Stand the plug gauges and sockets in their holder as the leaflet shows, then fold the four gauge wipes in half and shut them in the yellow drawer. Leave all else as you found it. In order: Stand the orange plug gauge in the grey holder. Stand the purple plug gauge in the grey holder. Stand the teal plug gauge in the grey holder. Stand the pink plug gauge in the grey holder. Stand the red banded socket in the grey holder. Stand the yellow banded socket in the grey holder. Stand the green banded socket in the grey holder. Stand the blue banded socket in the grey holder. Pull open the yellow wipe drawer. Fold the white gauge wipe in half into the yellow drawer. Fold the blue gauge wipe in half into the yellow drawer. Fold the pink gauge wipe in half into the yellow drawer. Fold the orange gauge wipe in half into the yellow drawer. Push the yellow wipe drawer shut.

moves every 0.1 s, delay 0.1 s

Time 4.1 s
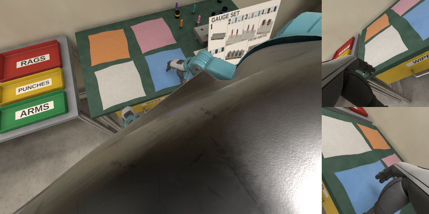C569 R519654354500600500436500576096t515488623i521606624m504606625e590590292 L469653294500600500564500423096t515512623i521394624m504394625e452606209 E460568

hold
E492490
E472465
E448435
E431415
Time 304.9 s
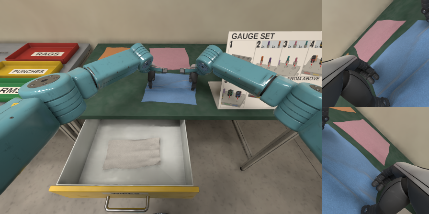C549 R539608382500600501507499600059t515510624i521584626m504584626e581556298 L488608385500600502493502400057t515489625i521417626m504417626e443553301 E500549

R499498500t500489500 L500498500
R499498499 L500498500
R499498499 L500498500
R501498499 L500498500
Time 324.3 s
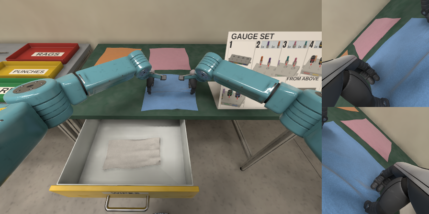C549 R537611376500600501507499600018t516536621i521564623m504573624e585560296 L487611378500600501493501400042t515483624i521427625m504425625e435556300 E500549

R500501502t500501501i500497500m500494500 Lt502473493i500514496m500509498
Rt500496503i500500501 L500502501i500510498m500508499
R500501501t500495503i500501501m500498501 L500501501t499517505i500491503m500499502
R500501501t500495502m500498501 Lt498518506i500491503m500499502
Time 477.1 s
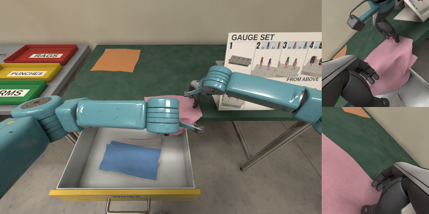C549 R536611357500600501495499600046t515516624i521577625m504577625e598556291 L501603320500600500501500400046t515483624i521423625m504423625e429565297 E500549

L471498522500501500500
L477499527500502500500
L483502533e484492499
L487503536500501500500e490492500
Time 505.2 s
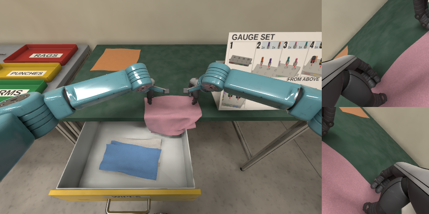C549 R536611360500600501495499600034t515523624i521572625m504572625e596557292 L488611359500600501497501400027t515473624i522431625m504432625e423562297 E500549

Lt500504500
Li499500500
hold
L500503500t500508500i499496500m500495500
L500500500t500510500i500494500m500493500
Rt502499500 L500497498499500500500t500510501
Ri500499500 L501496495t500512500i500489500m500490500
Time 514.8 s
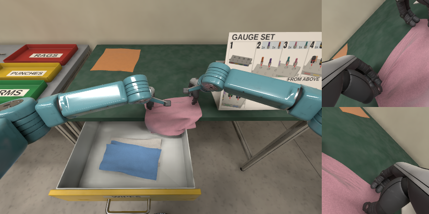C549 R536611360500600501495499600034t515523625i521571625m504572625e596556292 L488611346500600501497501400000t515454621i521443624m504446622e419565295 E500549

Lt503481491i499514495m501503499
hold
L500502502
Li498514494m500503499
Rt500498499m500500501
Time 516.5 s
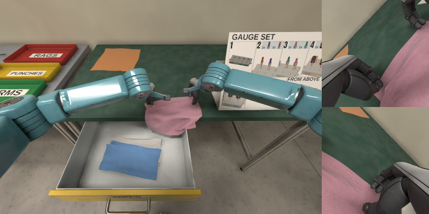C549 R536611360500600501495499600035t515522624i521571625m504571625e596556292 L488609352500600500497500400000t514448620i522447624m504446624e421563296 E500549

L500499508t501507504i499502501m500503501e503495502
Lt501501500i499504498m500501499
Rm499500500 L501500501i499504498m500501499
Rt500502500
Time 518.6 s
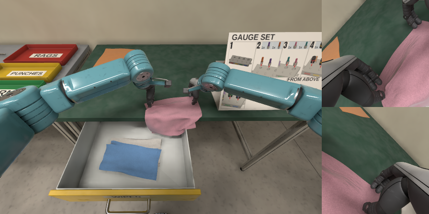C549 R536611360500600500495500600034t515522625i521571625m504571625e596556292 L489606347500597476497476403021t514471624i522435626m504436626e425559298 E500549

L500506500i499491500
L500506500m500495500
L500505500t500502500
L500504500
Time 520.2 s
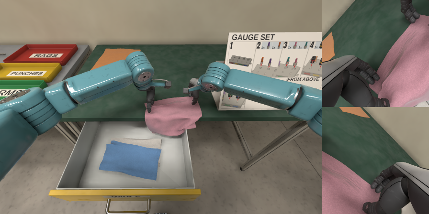C549 R536611360500600500495500600034t515522625i521571625m505571625e596556292 L488609348499596473497473404045t515484624i521425625m504424625e426560298 E500549

L500501505501500500500i500495500
L500501506i500494501m500498501
L500501506501500500500
L499502506502500500500m500497501
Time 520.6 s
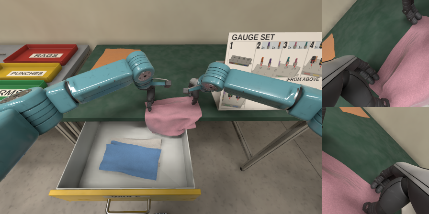C549 R536611360500600500495500600034t515522625i521571625m504571625e596556292 L489609350499597474497474403045t515484624i521424625m504423625e427560298 E500549

L499502506i500495501
L499502505
R500501501 Li500494500
Lm500498500
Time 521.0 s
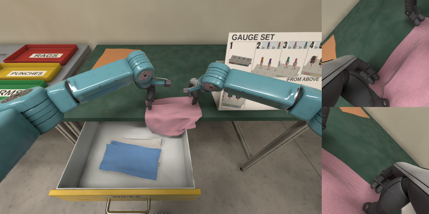C549 R536611360500600500495500600034t515522625i521571625m504571625e596557292 L489609351499597476497476403046t515484624i521424626m504423625e427560298 E500549

hold
Li500494501
Rt500499500i500501500m500502500 Lm500498500
R500498501499500500500 L499502502
R500495502497500500500t500498500i500502500m500503500 L499503503501500500500i501494500
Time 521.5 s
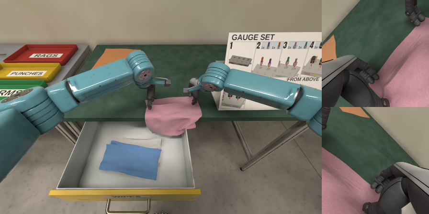C549 R536611360500600500495500600035t515522625i521572625m504572625e596556292 L489609352499597476497476403047t515484624i521424626m504422625e427560298 E500549

R500493501493500500500t500496500i500504500m500504500 L499503504
R500493498490500500500t500498500i500502500m500501500 L499503504
R500494496489500499500t500496500i500504500m500503500 L499502505
R500496495489500499500 L499502505i500492501m500499501
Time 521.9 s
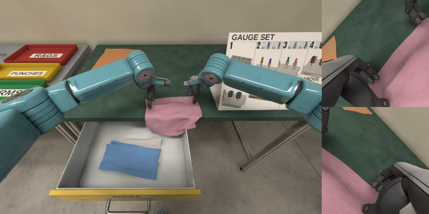C549 R536608359500599488495512599041t515519625i521575625m504575625e594554294 L489609353499597477497477403046t515484624i521424625m504422625e427560298 E500549

R500499496492500500500 L499502505501499500500
R500502497496500500500 L500502504
R500503499 L500503504i500493500
R500504500499500500500 L499503504
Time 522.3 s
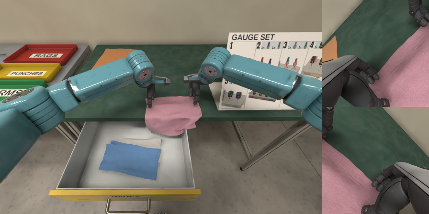C549 R536608357501598480495520598046t515516624i521577625m504577625e592553295 L489609354500598478498478402046t515484624i521423626m504422625e428560298 E500549

L499503505501500501500m500499500
R500503501 L499502505
R500503501 L499502505
L499502504500500500500
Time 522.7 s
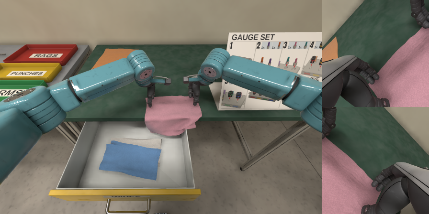C549 R536609357500598480495520598046t515516624i521577625m504577625e592554295 L489609356499598479497479402047t515484624i521423625m504423625e429560299 E500549

L499503503
R500501500
hold
hold
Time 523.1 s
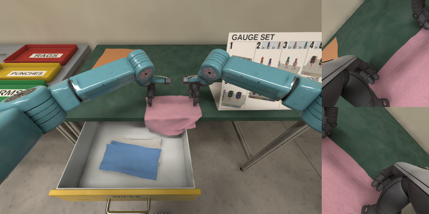C549 R536609357500598480495520598046t515516624i521577625m504577625e592554295 L489609356499598479497479402047t515484624i521423625m504423625e429560299 E500549

hold
hold
hold
R500501501
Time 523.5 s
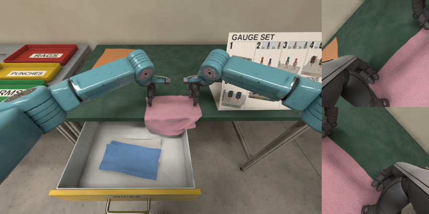C549 R536609357500598480495520598046t515516624i521577625m504577625e592554295 L489609356499598480497480402047t515484624i521423625m504423625e429560299 E500549

hold
hold
hold
R500501502 L499502503
R500501504 L499502504
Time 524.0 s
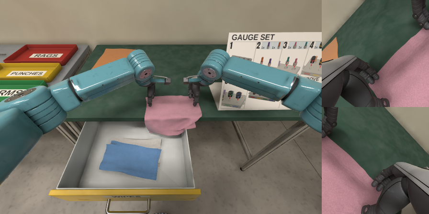C549 R536609357500598480495520598046t515516624i521577625m504577625e592554295 L489609356499598480497480402047t515484624i521423625m504423625e429560299 E500549

R500500505 L499502505i500493501
R500500504 L499502505500500500500
R500500504 L499503505
R500501504 L499503504m500501500
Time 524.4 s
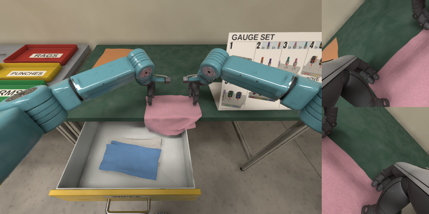C549 R536609359500598480495520598046t515516624i521577625m504577625e591554295 L489609358500598480497480402047t515484624i521423626m504422625e430559299 E500549

L499503503
hold
hold
R500499499 Li501491500
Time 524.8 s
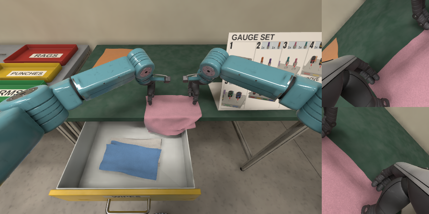C549 R536609360500598480495520598046t515516624i521577625m504577625e591554295 L489609358500598480497480402046t515484624i521424626m504423625e430559299 E500549

R500498498500500499500
R500499496 Lm500499500
R500501495
R501503497 Li500491500
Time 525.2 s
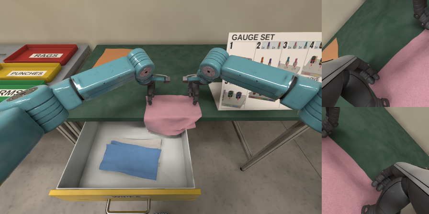C549 R536609358501598480496520598046t515516624i521577625m504577625e592554295 L489609359500598480497480402046t515484624i521424625m504423625e430559299 E500549

R500503499
R500503500 Li500491500
hold
hold
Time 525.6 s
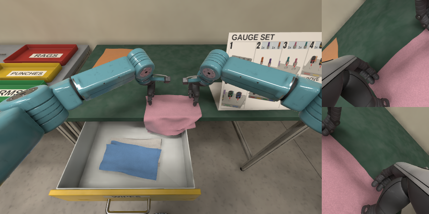C549 R536609358501598480496520598046t515516624i521577625m504577625e592554295 L489609359500598480497480402047t515484624i521422625m504423625e430559299 E500549

Ri500500501
Li500492501
hold
R500502502 L499502502
R500502503i500501500
R500502504 L499503503
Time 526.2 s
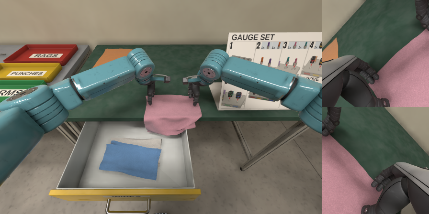C549 R536609358501598480496520598045t515516624i521575626m504577625e592554295 L489609359500598480497480402047t515484624i521422626m504422625e430559299 E500549

R500502505 Li500493500
R500502506i500503500 L499503503
R500501506i500504500 L499503503
R500501505i500505500 L499503503i501492500
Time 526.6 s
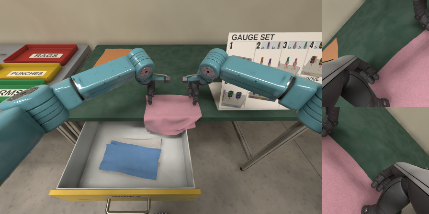C549 R536610360501598480496520598044t515516624i521575625m504576625e590554296 L489609359500598480497480402046t515484624i521423625m504423625e431559299 E500549

R500501505i500505500m500502500 L499502503
R500501505i500505500 L499502503
hold
Rm501502501
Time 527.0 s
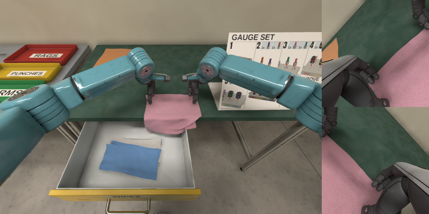C549 R536609361501598480496520598046t515516624i521577625m504577625e589554296 L488609360500598480497480402047t515484624i521422625m504423625e431559299 E500549

hold
Ri500503501 Li500494501
hold
hold
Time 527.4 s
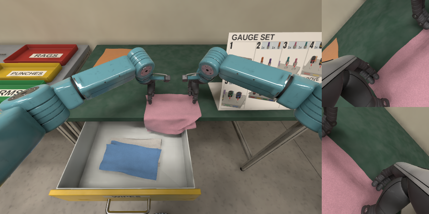C549 R536609361501598480496520598047t515516624i521578626m505578626e589554296 L488609360500598480497480402047t515484624i521422626m504423625e431559299 E500549

hold
Rm499500500 Li500494500
Ri501502500
Li500495500
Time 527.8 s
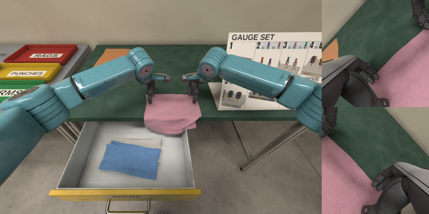C549 R536609361501598480496520598047t515516624i521578626m504578626e589554296 L489609360500598480497480402047t515484624i521422626m504422625e431559299 E500549

hold
R500502500
R500502501 L499503502
R500503503500500500500 L499503504
R500503505i500502500 L499503505
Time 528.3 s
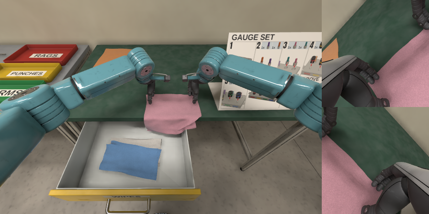C549 R536609361501598480496520598046t515516624i521577625m504578625e589554296 L489609360500598480497480402046t515484624i521423625m504423625e431559299 E500549

R500503506 L499503506501500500500
R500503506500500500500m500501500 L499503507
R500502505501500500500 L499503506
R500502506i500505501 L499502506
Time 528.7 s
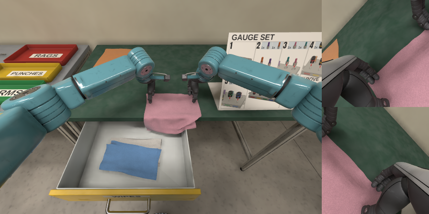C549 R536610363501598481496519598045t515516624i521575625m504576625e588554297 L489609362500598481497481402046t515484624i521424625m504423625e432559300 E500549

R500502506 L499502506501499501500i500493500
R500502506500500500500 L500502507
R500503505501500500500i500506501m501502501 L500503507i500493500
R500503506i500507500 L499502506500500500500
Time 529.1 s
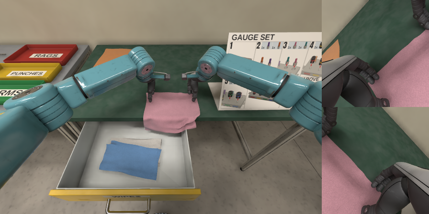C549 R536610365501598482496518598045t515516625i521575625m504577625e587554297 L489610364499598482498482402046t515484624i521423625m504423625e434558300 E500549

R500503506 L499502506i500493501
R501503506500500500500i501508500 L499502507501500500500
R501503506 L499503507
R501503505 L499503505
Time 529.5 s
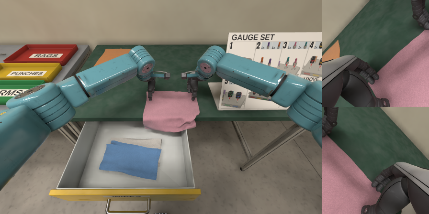C549 R536610367501599483495517598046t515516625i521577625m505576625e586554297 L488610366499599483497483402047t515484624i521422625m504423625e435558300 E500549

R500503503500500500500m499503500
hold
hold
hold
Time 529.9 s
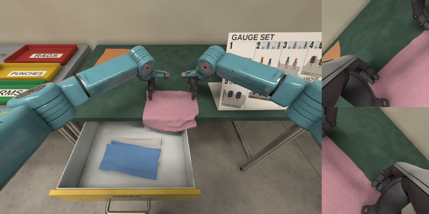C549 R536610368501599483495517598046t515516625i521577625m504578625e586554297 L488610367500599483497483401046t515484624i521423625m504423625e435558300 E500549

Ri500507501
hold
hold
Ri500507500m500501501
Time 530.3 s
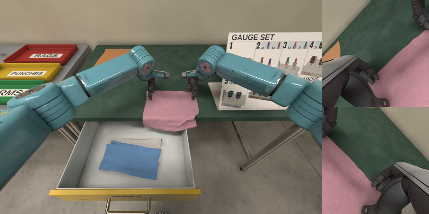C549 R536610368501599483495517599047t515516625i521577626m504578625e586554298 L488610367500599483497483401046t515484624i521423625m504423625e435558300 E500549

hold
Li501492500
R500501500
R500498498e503495500
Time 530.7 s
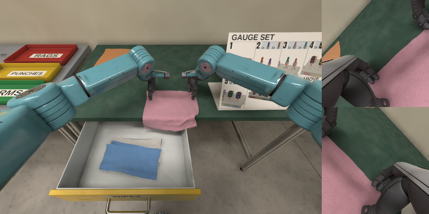C549 R536610368501599484495517599047t515516624i521579625m504578626e586554297 L488610367500599483497483401046t515484624i521423625m504423625e435558300 E500549

R500498492i500504500 Le500497501
R500499483i500499500m500499500
R500501483i500495500
R499503489i500495500m500499499 Lm499499501
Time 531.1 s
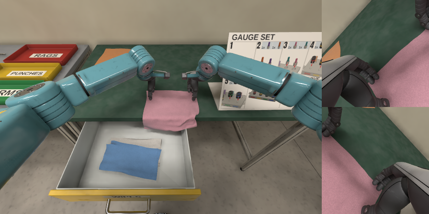C549 R536609363501599483495517598049t515516624i521582625m504579626e590553296 L488610367499599483497483401047t515484624i521422625m504423625e435557300 E500549

R499504496i500496500m500499499 Lm500499500
R500504499 Li500494501
hold
R500503500
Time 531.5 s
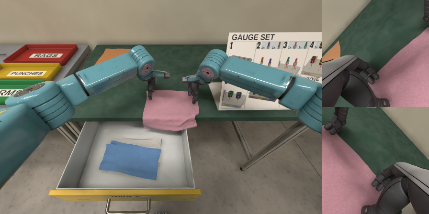C549 R536610361501599484496516599047t515516624i521578626m504578625e591554295 L488609367499599483497483401047t515484624i521422625m504422625e435557300 E500549

hold
Ri500498500 Li500495500m500501500
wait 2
R500503502500500500500 L499503503
R500503504i500498500 L499503504500500500500
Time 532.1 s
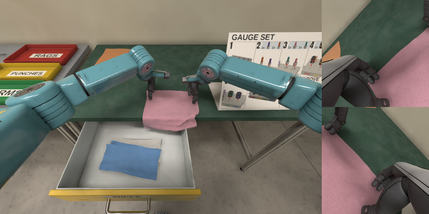C549 R536610362501599484496516599046t515516625i521577625m504577625e591554295 L488610367500599483497483401046t515484624i521423625m504423625e435557300 E500549

R500503506 L499503505
R500503507500500500500 L499503506501500500500
R500503507i500502500m500501501 L500503506m500499500
R501502507501500500500i500504500m500502501 L499503506
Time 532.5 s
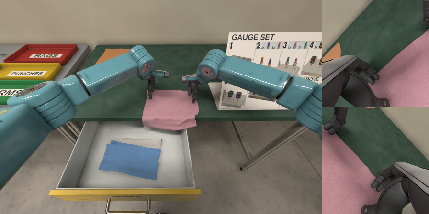C549 R536610364501599485495515599043t515516625i521573625m504575625e589554296 L488610369500599485497485401046t515484624i521423625m504423625e436557300 E500549

R501502507i500505500m500503501 L499503506501499500500
R500503507i500505500m500504501 L499503506
R500502507501500500500 L499503505
R500502508i500505501m500505502 L499503506500500501500
